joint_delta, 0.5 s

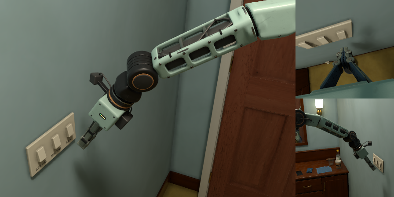R joints -15 28 1 92 -21 29 33, 686 148 1139, 56 0 -83, -1 -100 0, 0. Torso joints 442. Camera 302 697 1617, 32 -83 -46, -92 -38 5

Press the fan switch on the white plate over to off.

R493506491497491486509500
